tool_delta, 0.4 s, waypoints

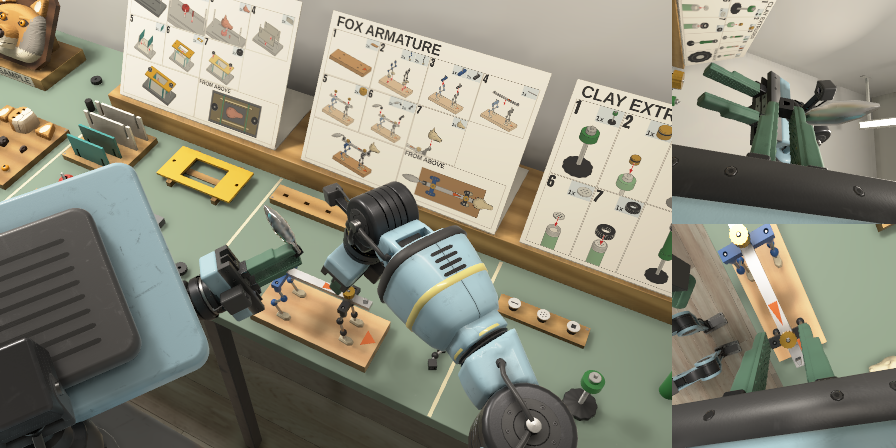R -7 818 590, -24 95 21, 66 0 76, 30. L -89 760 590, 90 -33 28, -36 -93 8, 13. Base. Camera 991, -2 76 65, 100 3 0

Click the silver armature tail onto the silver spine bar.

R508500516508503477500 L525497487482528448496 B500500500
